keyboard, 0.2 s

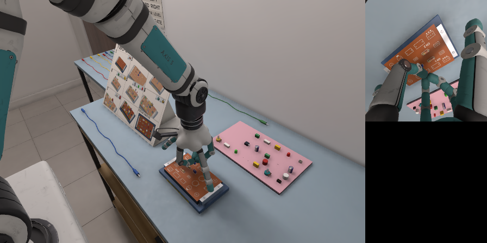R -2 535 489, 0 100 1, 78 -1 62, 3, tips 0 -9 132, 106 -35 135, 7 7 133, -7 7 133, -107 -35 134. Base. Camera 1403, -4 61 79, 100 7 0

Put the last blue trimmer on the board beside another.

> a13 f9 s19 x3
